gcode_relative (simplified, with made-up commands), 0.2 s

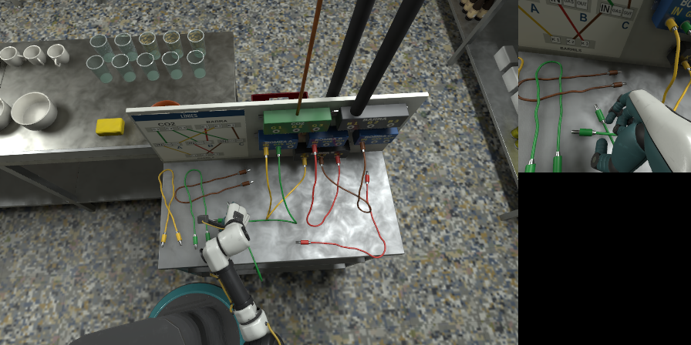R 396 -313 936, 6 37 -93, 82 -55 -17, 13, tips 17 27 107, 17 67 108, 6 43 74, -10 40 66, -21 39 60. Base. Camera 137 -375 2003, 35 -8 -93, -23 -97 -1

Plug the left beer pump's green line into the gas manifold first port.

G91 G1 X8.5 Y-2.4 Z-6.2 A-4.9 B-2.6 C9.3 S12.8
